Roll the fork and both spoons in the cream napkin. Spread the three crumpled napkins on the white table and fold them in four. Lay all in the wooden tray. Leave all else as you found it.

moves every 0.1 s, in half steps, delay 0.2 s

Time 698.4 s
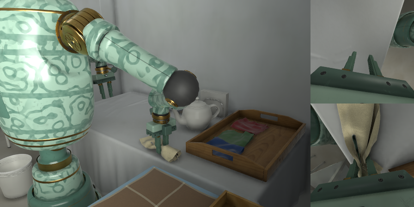C518 R500624468499600500581500558020e512543402 L430596565510599490429500430035e354539585

R499500499500500500497
R500500500
R500500500500500500497
hold
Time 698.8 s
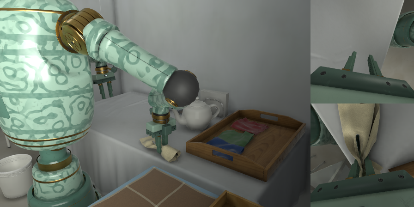C518 R499624468499600500581500558016e512543402 L430596565510599490429500430035e354539585

hold
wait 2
R500498500
R500494500
R499488501500500500497
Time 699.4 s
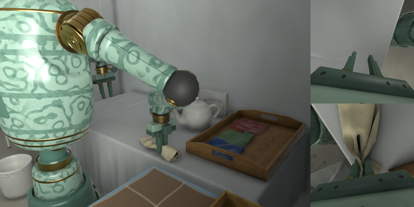C518 R500624468499600500581500558014e512543402 L430596565510599490429500430035e354539585

R499484504500500500496
R499480504500500500509
R499478504500500500497
R499478504500500500497
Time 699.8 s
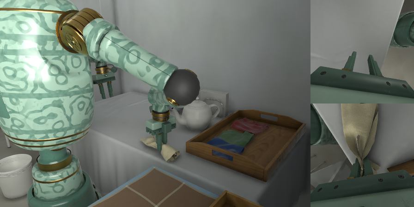C518 R499621469499600500581500558011e512542402 L430596565510599490429500430035e354539585

R499482504500500500497
R500486503500500500497
R499492501
R499496501
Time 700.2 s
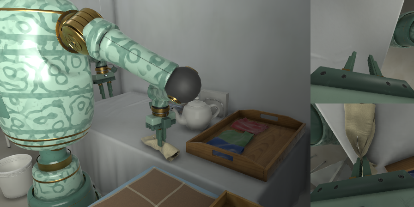C518 R499617470500600500581500558005e513541402 L430596565510599490429500430035e354539585

hold
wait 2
R499498499
hold
hold
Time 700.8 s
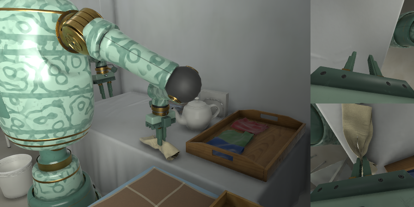C518 R499617470499600500581500558006e513541403 L430596565510599490429500430035e354539585

hold
R499502501
R499504504
R497508509500498500500
R496508510
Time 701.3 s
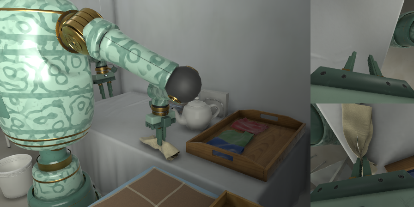C518 R499617470499600500581500558006e513541403 L430596565510599490429500430035e354539585

R495508511
R493508513500498500500
R492504517
R491502519500498500500
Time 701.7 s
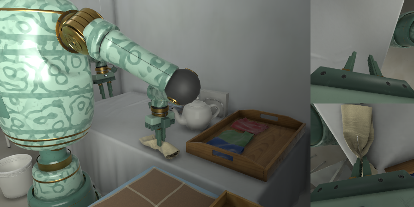C518 R498619472499600500581500559006e513543405 L430596565510599490429500430035e354539585

R485502524500498500500
R484500529501498499500
R481500534501496499500
R480500536
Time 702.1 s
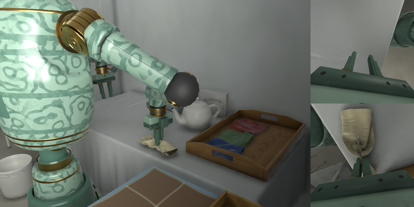C518 R496620476499600500580501560005e513546409 L430596565510599490429500430035e354539585

R478500537500498500500
R478500537500498500500
R478502534
R478500532501498501500
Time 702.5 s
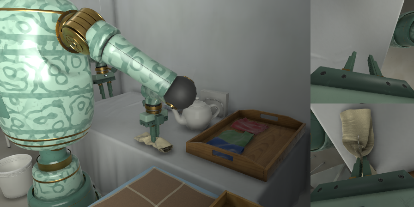C518 R492620484500600500579500562005e512550416 L430596565510599490429500430035e354539585

R481500529
R485500524500498500500
R489500517
R492500511
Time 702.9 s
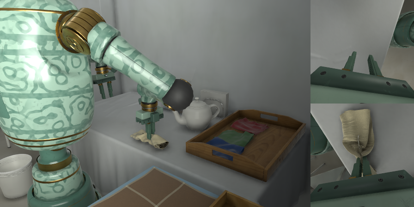C518 R488620491500600500578500563005e511553423 L430596565510599490429500430035e354539585

hold
R499500501
hold
hold
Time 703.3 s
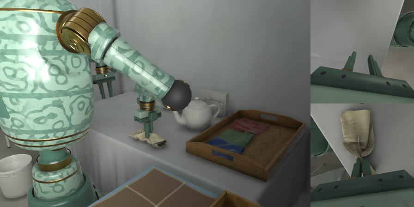C518 R486620493500600500577500564005e511554427 L430596565510599490429500430035e354539585

R497500503
R496500504 L497500500
R493500510501498501500 L496500502
R489500514 L497500503
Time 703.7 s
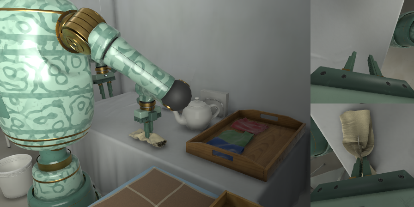C518 R486620494500600500577500564005e511555427 L430596565510599490429500430035e354539585

R485500522 L497500503
R482500524500498500500 L496500504
R479500527 L493500504
R477500530501498501500 L493502504500498500500
